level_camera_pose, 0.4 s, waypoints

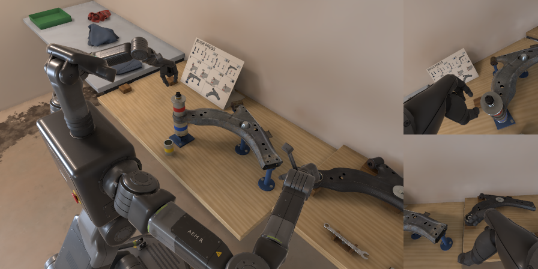R 304 781 639, -21 80 56, 94 0 35, 76, tips 15 1 125, 24 92 126, 6 92 125, -10 41 66, -21 39 59. L -150 740 1151, 13 99 -10, -70 2 -72, 15, tips 16 -25 124, 15 -68 125, 6 -43 74, -10 -40 65, -21 -39 60. Base. Camera 1833, -1 68 73, 100 1 0
R576695410479580556594500535076t500500500i500500500m500500500r500500500l500500500 L462685538513599490430502428015t500500500i500500500m500500500r500500500l500500500 B500500500

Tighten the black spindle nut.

R576695410479580556594500535077l500500499 L445681551536590475441501420016i500500501l500500499
